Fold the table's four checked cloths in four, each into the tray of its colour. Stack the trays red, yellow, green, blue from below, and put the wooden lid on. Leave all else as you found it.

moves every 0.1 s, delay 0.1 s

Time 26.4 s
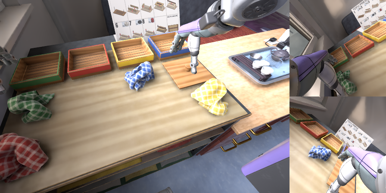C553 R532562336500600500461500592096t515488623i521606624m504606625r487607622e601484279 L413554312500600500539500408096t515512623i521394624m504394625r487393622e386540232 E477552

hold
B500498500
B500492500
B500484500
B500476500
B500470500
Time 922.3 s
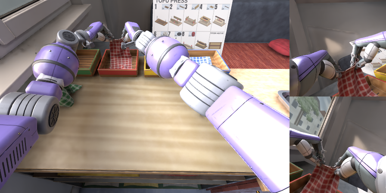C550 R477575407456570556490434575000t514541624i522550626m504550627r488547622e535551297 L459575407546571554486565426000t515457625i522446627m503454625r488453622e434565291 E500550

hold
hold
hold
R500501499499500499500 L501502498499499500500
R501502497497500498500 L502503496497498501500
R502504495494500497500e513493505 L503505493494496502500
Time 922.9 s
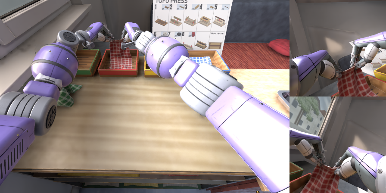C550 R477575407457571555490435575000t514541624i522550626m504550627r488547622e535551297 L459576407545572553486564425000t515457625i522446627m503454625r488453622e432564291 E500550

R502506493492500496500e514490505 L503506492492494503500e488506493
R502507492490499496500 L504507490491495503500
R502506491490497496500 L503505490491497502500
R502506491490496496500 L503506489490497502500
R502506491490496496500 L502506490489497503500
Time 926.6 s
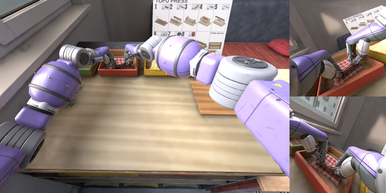C550 R479596387466592519466469589000t514542624i522551626m504550627r488547622e550547299 L462596383528592529494531405000t516456625i522446627m503454625r488453622e423578277 E500550

hold
Rt507539477i495473486 Lt506458475
Rt505529485i497481491m501490493r499504500 Lt504469483i497521490m502506495r500496500
Rt503507496i498500499m500503498r499511501 Lt501493495i498504497m501494499r499489501
Rt502491500i499509499m500513500r500515500 Lt500510500i499493499m500488500r500486500
Rt502488501i500511499m500512499 Lt499514500i499492498m501485500r500489500
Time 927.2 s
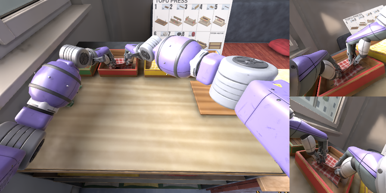C550 R479596386466592519466469589000t513543623i521554626m504553626r487554622e551547299 L462596383528592528494531405000t516456624i522444627m503450625r487446622e423578277 E500550

R500500500t502486502i500511499m500510499 Lt499516501i499493499m501486501r500493499
Rt500493501i500506500m500503499 Lt499508500i500496499m501493500
Rt500498500i500501500 Lt500502500i500499500m500499500
Rt500501500m500499500 Lt500498500i500501500
Rm500499500
Lt500499500
hold
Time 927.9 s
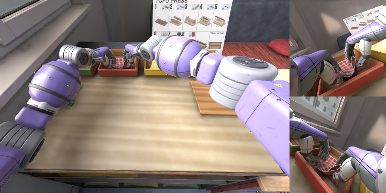C550 R479596386466592519466469589018t515531624i521563625m504563625r488563622e551547299 L462596383528592528494531405017t515469624i521437625m504437625r487437621e423578277 E500550

hold
R500500498 L500500499
R500500496 L500500498
R500500494 L500500497
R499500493 L500500496
R500500492 L500500495
R500500492 L500500495
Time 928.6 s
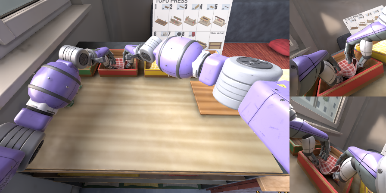C550 R479596384466592519466469589017t515531624i521563625m504563625r488563622e553548298 L462596382528592528494531405016t515468624i521438625m504437625r487437621e422578276 E500550

R499498493 L501499495
R499497494 L501497495
R500493495 L500493494
R500490494 L499490494
R500488494 L500488494t500502500
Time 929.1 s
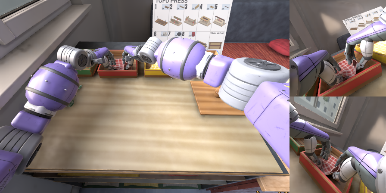C550 R479594381466592519466469589017t515531624i521563625m504563625r488563622e557548298 L462594379528592528494531405015t515468624i521438625m504437625r487437621e421579275 E500550

R500488494e508492501 L500488494t500501500
R500486494e508490501 L500486494
R500483493i500501500r500499500 L500483493t500501500i500498500m500499500r500498500
R502481492 L499480492
R503478491t500499500m500501500r500501500 L497479491
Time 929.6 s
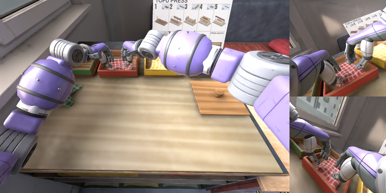C550 R479587378466592519466469589017t515531624i521563625m504563625r488563622e561544298 L462587376528592529494531405017t515469624i521437625m504437625r487437621e419578274 E500550

R505477490t500498500i500501500m500502500r500503500 L494476489
R508474489 L491473487
R512471488 L488471486
R514469487e520482497 L486469485
R512474489e518484496 L488474487
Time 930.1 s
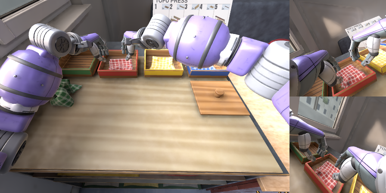C550 R482574372466592519466469589020t515529624i521564625m504564625r488565622e569539297 L458574370528592529494532405019t515470624i521436625m504436625r487435621e414575274 E500550

R509480492e511488498 L491480490
R505490496e507494498 L495490495
L498496498
hold
hold
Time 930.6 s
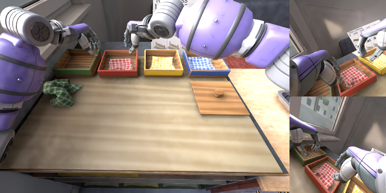C550 R486566369466592519466469589021t515529624i521564625m504564625r488565622e574534296 L454566365528592529494531405019t515470624i521436625m504436625r487435621e410572274 E500550

B499499500
B495495500
B487488500
B478479499
B470472499
B467469499
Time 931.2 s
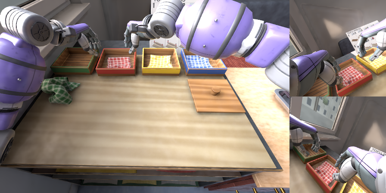C551 R486566369466592518466470589021t515529624i521564625m504564625r488565622e575534296 L454566365529592528494531405019t515470624i521436625m504436625r487435621e410572273 E500550

B468470499
B472474499
B478480499
B487488499
R499501501500500500500
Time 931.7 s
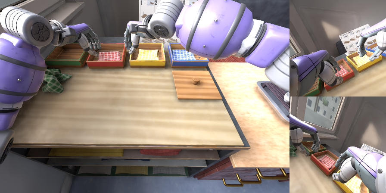C550 R486566369466592519466469589021t515529624i521564625m504564625r488565622e574534297 L454566365528592529494531405019t515470624i521436625m504436625r487435621e409572274 E500550

hold
hold
hold
hold
hold
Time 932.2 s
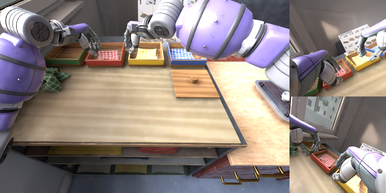C550 R486566369466592519466469589021t515529624i521564625m504564625r488565622e574534296 L454566365528592528494531405019t515470624i521436625m504436625r487435621e410572273 E500550

hold
L489500502499498501500t500506500i500495500m500494500r500495500
L477501505497495502500t500511500i500489500m500488500r500489500
L464502508495492504500t500512500i500488500m500488500r500488500
L456505509494489505500
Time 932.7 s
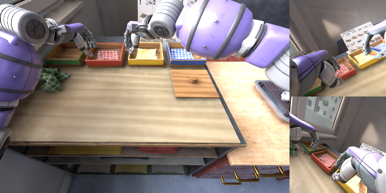C550 R486566369466592519466469589021t515529624i521564625m504564625r488565622e574534296 L448566367525593527498529404033t515477624i521429625m504428625r487428621e408571274 E500550

L453507509494488505500
L454510508493488506500
L458511508493488506500
L460513507493488506500
L463516505493489505500
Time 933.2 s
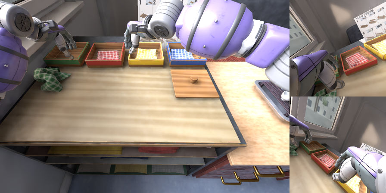C550 R486566369466592519466469589021t515529624i521564625m504564625r488565622e574534296 L424571371511597519516517403044t515483624i521423625m504423625r487422621e405565274 E500550

L466520504493489505500
L470527503493489505500
L473533503493490505500
L479532502494493504500
L486525501496495503500
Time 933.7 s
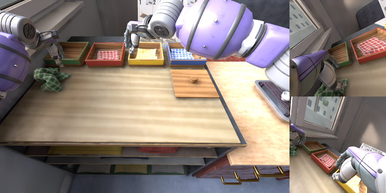C550 R486566369466592519466469589021t515529624i521564625m504564625r488565622e574534296 L407585373500600507533507406045t515483624i521423625m504423625r487422621e405564276 E500550

L493513500
L497505500
L499500500500499500500
L500500500
hold
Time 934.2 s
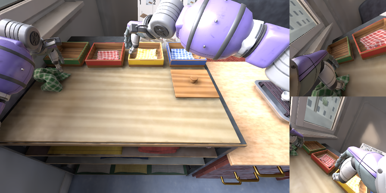C550 R486566369466592519466469589021t515529624i521564625m504564625r488565622e574534296 L404589373498600505536505407045t515483624i521423625m504423625r487422621e406565276 E500550

Lt500499500i500502500m500501500r500502500
L500503500t501495500i500501500
L499507499t500499500
L498512499t500496500i500501500
L497515499t500502500
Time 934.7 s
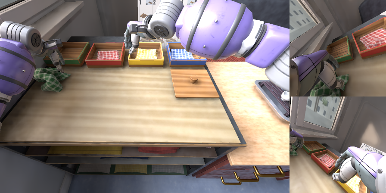C550 R486566369466592519466469589021t515529624i521564625m504564625r488565622e574534296 L404591372498600505536505407041t515480624i521424625m504424625r487424621e406565276 E500550

L497516499500501500500
L498516499t500502500
L498513499
L499510499
hold
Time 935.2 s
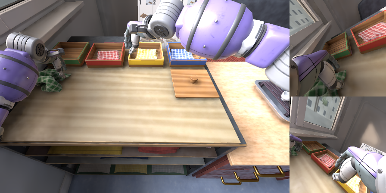C550 R486566369466592519466469589021t515529624i521564625m504564625r488565622e574534296 L403599372498600505536505407042t515482624i521425625m504424625r487424621e406568274 E500550

hold
L500500500
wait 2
L500503500
L500505500
L500506500
L500506500
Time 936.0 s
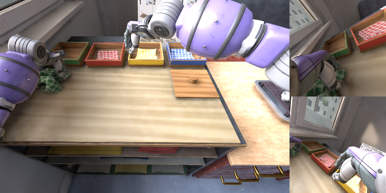C550 R486566369466592519466469589021t515529624i521564625m504564625r488565622e574534296 L403601372498600505536505407042t515482624i521425625m504424625r487424621e406569273 E500550

L500506500
L500506500
L500506500
L500500500
hold
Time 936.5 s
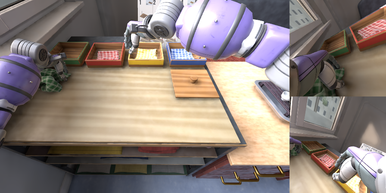C550 R486566369466592519466469589021t515529624i521564625m504564625r488565622e574534296 L403603372498600505536506407042t515482624i521425625m504424625r487424621e406570273 E500550

hold
hold
hold
hold
hold
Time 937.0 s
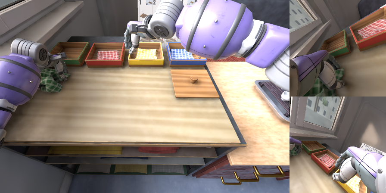C550 R486566369466592519466469589021t515529624i521564625m504564625r488565622e574534296 L403603372498600505536505407042t515482624i521425625m504424625r487424621e407569273 E500550

hold
L499501501
hold
L500502500r500501500
Lt500495500i500504500m500504500r500505500
hold
Li500504500m500504500r500505500
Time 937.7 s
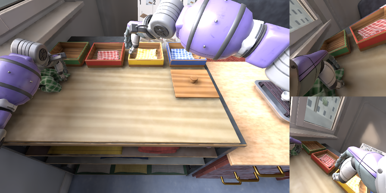C550 R486566369466592519466469589021t515529624i521564625m504564625r488565622e574534296 L403603372498600505536505407040t515481624i521427625m504426625r487427621e407569273 E500550

Lt500495500i500504500m500504500r500505500
Li500504500m500504500r500505500
Lt500495500i500504500m500504500r500505500
Lt500495500i500504500m500504500r500505500
Lt500495500i500504500m500504500r500505500
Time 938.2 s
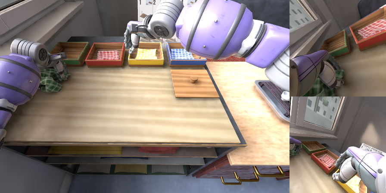C550 R486566369466592519466469589021t515529624i521564625m504564625r488565622e574534296 L403603372498600505536505407031t515478625i521432625m504432625r487434621e407569273 E500550

Lt500494500i500504501m500504501r500505500
Lt500494499i500504500m500504500r500505500
Lt500494500i500505500m500505500r500505500
Lt500494500i500506500m500506500r500505500
Lr500505500
